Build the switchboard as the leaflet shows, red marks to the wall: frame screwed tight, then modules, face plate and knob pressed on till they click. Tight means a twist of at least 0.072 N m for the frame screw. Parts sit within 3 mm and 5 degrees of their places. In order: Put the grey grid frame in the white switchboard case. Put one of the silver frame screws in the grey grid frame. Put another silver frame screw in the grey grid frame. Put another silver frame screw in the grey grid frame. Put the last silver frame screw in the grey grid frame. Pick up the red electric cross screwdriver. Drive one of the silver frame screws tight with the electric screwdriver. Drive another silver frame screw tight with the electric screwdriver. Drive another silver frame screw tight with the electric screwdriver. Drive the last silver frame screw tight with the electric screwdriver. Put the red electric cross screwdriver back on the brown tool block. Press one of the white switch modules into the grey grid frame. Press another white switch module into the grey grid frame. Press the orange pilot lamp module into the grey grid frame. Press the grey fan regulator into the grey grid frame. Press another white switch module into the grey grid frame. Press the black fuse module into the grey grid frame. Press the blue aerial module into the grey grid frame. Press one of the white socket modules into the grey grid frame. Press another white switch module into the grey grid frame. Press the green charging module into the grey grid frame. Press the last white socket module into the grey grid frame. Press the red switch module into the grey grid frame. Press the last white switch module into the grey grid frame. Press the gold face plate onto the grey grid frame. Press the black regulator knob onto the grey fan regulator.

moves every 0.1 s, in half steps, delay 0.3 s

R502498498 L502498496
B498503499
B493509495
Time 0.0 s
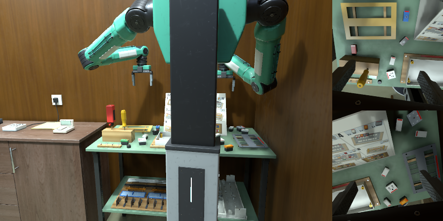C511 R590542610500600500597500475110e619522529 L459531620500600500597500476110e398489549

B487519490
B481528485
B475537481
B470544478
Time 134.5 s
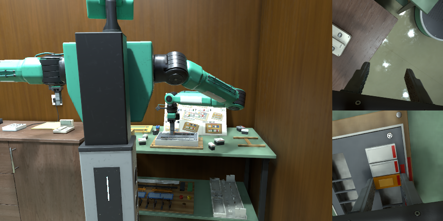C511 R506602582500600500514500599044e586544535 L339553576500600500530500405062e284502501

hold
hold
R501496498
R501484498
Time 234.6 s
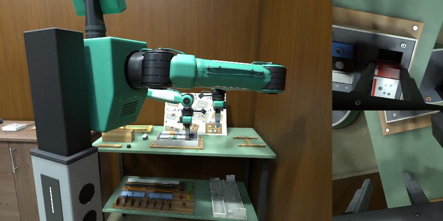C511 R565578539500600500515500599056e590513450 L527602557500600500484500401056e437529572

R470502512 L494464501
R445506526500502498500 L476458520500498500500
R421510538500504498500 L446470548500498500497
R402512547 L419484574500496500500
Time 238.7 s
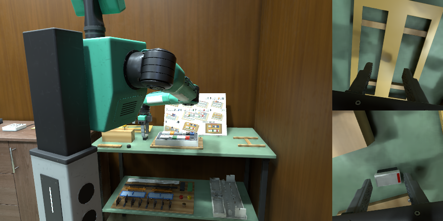C511 R463608591501600500528500596056e524536523 L440599640500600500494500400053e364520590

R501498498500500500472
hold
hold
R499498496
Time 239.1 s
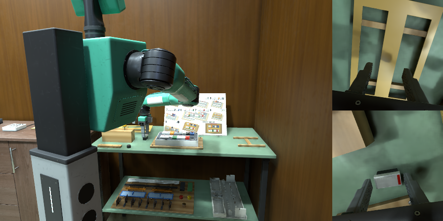C511 R464608591500600500528500596056e525536522 L440599640500600500494500400053e364520590

R499494496
R501478498e500484506
R503456497
R513428493
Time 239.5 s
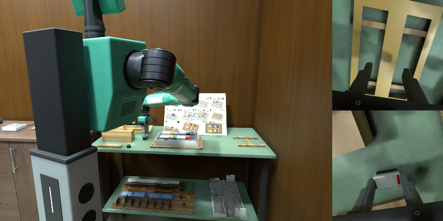C511 R463608591500600500528500596044e525536522 L440599640500600500494500400053e364520590

R525414485500498500500
R559426471500496500500
R588454455500494500500
R607478449498494500500e597484449
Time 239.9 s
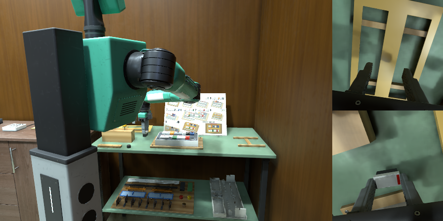C511 R465598590500600500528500596044e530529523 L440599640500600500494500400053e364520590

R611492448498494500500e591488444
R610498446498494500500e587492437
R610500444500494500500e582496432
R610500446500494500500e579494427
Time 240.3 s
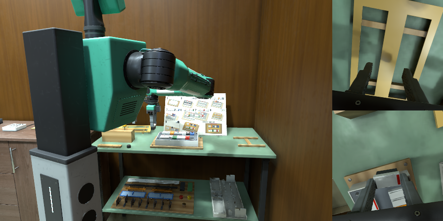C511 R483589582500600500524500597044e550525513 L440599640500600500494500400053e364520590

R610500446500492500500e570494427
R612498445498492499500e566492424
R608498446498494499500e559490423
R601500450500496500500e552492425
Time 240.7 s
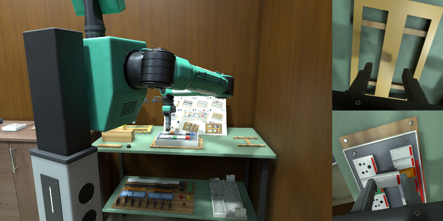C511 R506589571500600501520500598044e567523497 L440599640500600500494500400053e364520590

R588504457500496500500e541492434
R559516471500496500500
R529524485
R509520494
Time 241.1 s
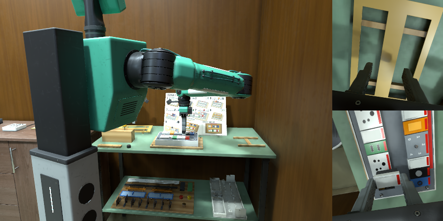C511 R528589560500600500516500599044e578521480 L440599640500600500494500400053e364520590

hold
hold
hold
hold
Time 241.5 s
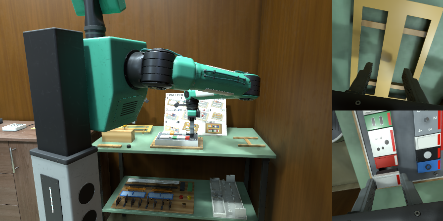C511 R534593557500600500514500599044e580522477 L440599640500600500494500400053e364520590

hold
R498498499
hold
R498498499
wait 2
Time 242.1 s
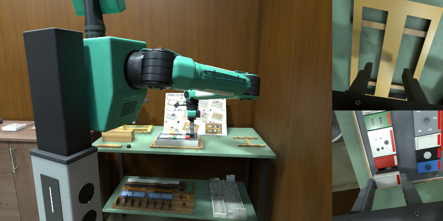C511 R534593557500600500514500599044e579522478 L440599640500600500494500400053e364520590

hold
R502502500
R502508500
R501516498
R501522498
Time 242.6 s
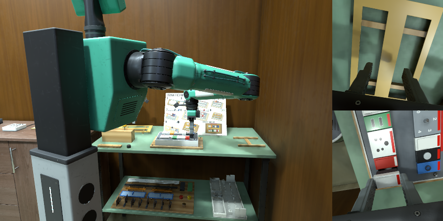C511 R534594558500600500514500599044e579523478 L440599640500600500494500400053e364520590

R500524498
R500524498
R500526498
R499532496
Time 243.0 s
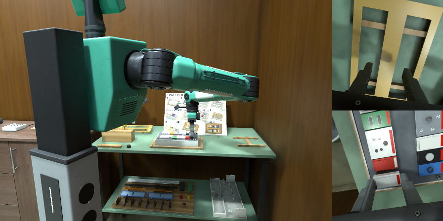C511 R534598558500600500514500599044e579525478 L440599640500600500494500400053e364520590

R499528496
R499524496
R497508497
R499500496
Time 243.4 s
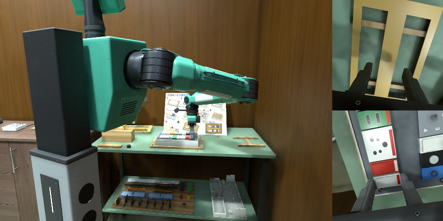C511 R534602558500600500514500599044e578527478 L440598640500600500494500400053e364520590

R497498497
hold
hold
hold
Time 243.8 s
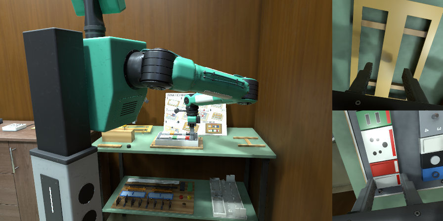C511 R534602558500600500514500599044e578527478 L440599640500600500494500400053e364520590

L497524497
L497548495
L496556493e516522498
L499544496
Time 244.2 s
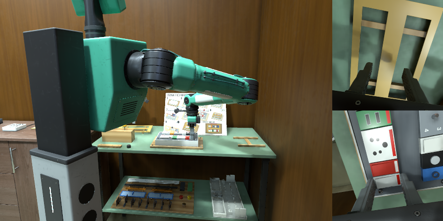C511 R534602558500600500514500599044e578527478 L440600640500600500494500400053e364521590

L498526499
hold
hold
L500496498
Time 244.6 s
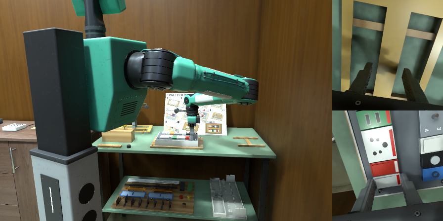C511 R534602558501600500514500599044e578527478 L440610639500600500494500400053e366525590

hold
hold
hold
L498496499
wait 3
R497498497498500500512 L497498497500502500465
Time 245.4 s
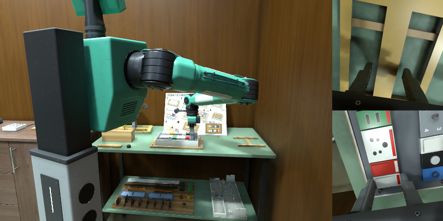C511 R534602558501600500514500599044e578527478 L440610640500600500494500400053e366525590

hold
L500498498500500500500
hold
R501486498 L500486498
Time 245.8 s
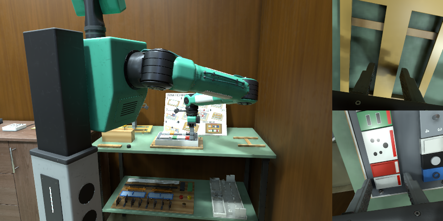C511 R534602557500600500514500599056e578527478 L439610639500600500493500400034e366524590

R503466497 L500464498
R520448489e515472484 L500432498
R550442471e527464460 L501402498
R578442456e535464436 L501382498
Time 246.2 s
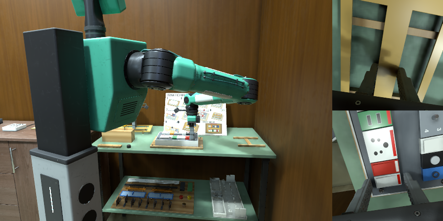C511 R534599557500600499514501599056e579526478 L440607640500600500494500400034e365523590

R592444448500500502500e535466425 L501372496
R593446450 L501368498
R587452452 L500370498
R572460459 L506372492e505446505
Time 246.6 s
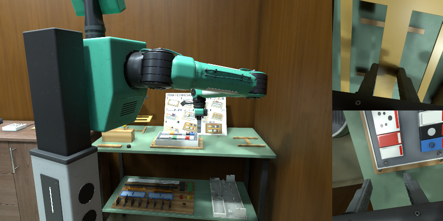C511 R548587550500600500514500599056e585518465 L440584639500600500494500400034e361513590

R554470470 L520376481e516444504
R533480482 L544402460
L570440435498502500500
L586476417498504500500
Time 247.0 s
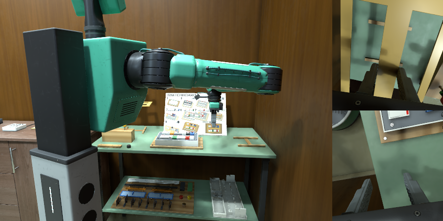C511 R563579541499600500514500599056e589514452 L441558638500600500494500400034e360502591

L595490410500504500500e560494508
L595498408e568496508
L595498408500502500500e576498506
L595498408500504498500e577502503
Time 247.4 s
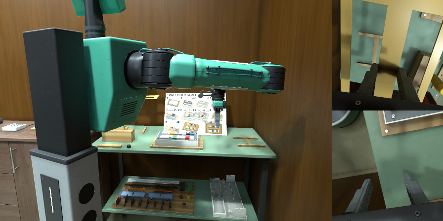C511 R565578541500600500514500599056e590513451 L458550622500600500492500400034e369499592

L593498411500504498500e582500500
L593498409e590498496
L593498409500502500500e593498491
L593498411500504500500e596500487
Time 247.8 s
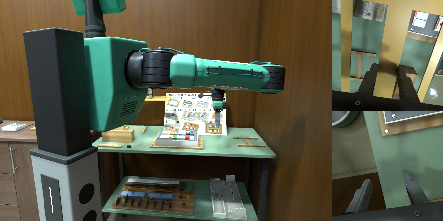C511 R565578541500600500514500599056e590513451 L478550603500600500490500401034e385498593

L593496411e600502481
L589506412500504498500e595504476
Re499502504 L589518412
L571546429500502500500
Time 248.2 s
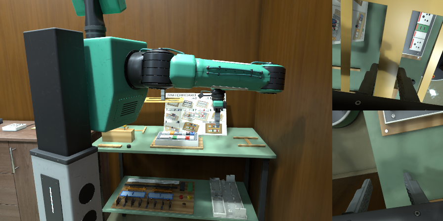C511 R565578541500600500514500599056e590513451 L500550582499600500488500401034e405497590

L544584454
L517616479
L503628495
L496624499
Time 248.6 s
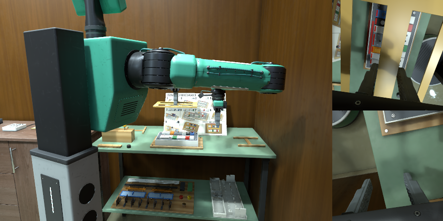C511 R566578540499600500514500599056e590513451 L513560570499600500486500401034e421501585

L496616499e508562490
L496596499
L496568499
L496540499
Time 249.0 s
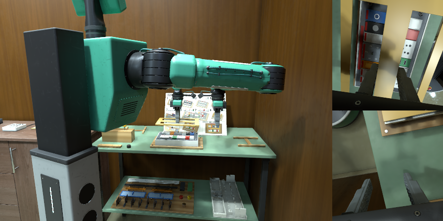C511 R565578541500600500514500599056e590513451 L514587569499600500486500401034e423516583

L496516499
hold
hold
hold
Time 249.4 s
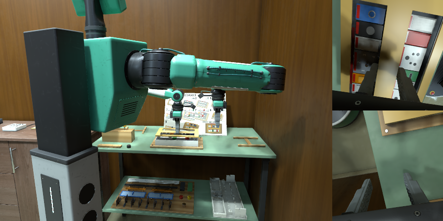C511 R565578541500600500514500599056e590513451 L514597569500600500486500401034e423522582

hold
L496498499
R496498499
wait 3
L498504500500502500500
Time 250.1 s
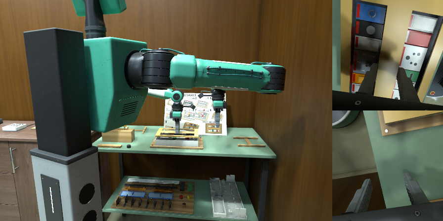C511 R565578541500600500514500599056e590513451 L513597569500600500486500401034e423522582

L496510501
L496512501
L498510499
L498504499
L498500499
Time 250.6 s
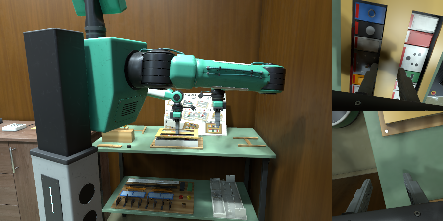C511 R565578541500600500514500599056e590513451 L513599570499600500485500401034e423523582

hold
hold
L498498499500502498510
L498498499500502498507
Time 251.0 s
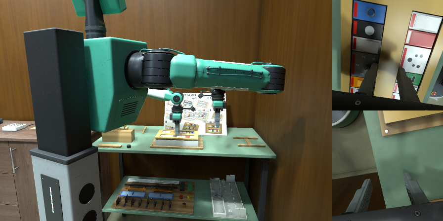C511 R565578541500600500514500599056e590513451 L513600570499600500485500401034e423523582

L498498499500500500500
hold
hold
hold
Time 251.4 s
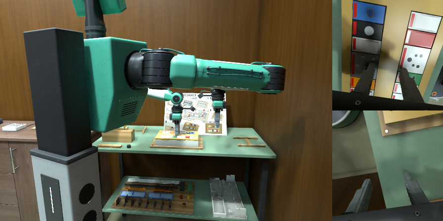C511 R565578541500600500514500599056e590513451 L513600570500600500485500401041e423524582

L496494499
L496488499
L498486500502500500473
L498488500
L498494499500500500500
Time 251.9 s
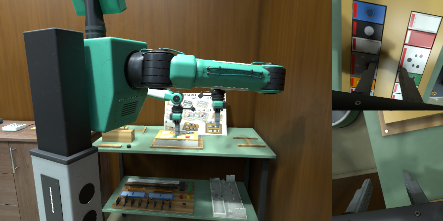C511 R565578541500600500514500599056e590513451 L513599569500600500485500401041e423523582

hold
L498502499
L498504499
L498506499
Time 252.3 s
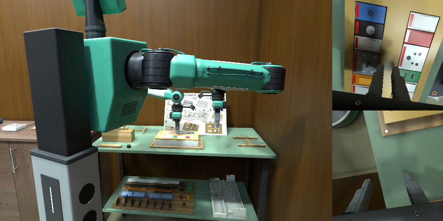C511 R565578541500600500514500599056e590513451 L513598570500600500485500401014e423522582

L498508499
L498512499
L498516499
L498516500
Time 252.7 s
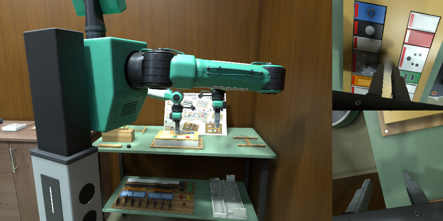C511 R565578541500600500514500599056e590513451 L513599570500600500485500401014e423523582

L498522499
L498526499
hold
L498516500
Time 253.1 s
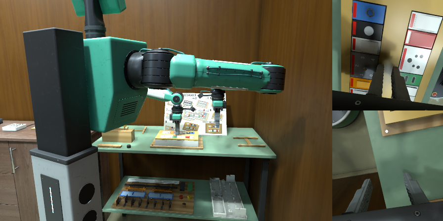C511 R565578540500600500514500599056e590513451 L513600569500600500485500401014e423524581

L498500500e502494500
L498492500
L498490500
hold
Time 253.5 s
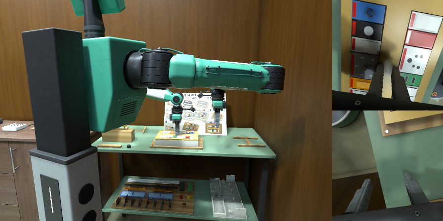C511 R565578540500600500514500599056e590513451 L513601569500600500485500401014e424524581

hold
hold
L496478499
L489460497500500500526
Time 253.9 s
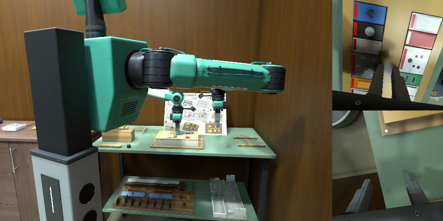C511 R565578541500600500514500599056e590513451 L513600570500600500485500401014e423523582

L454462489
L413480480
L385492477e405492534
L378498475e402494528
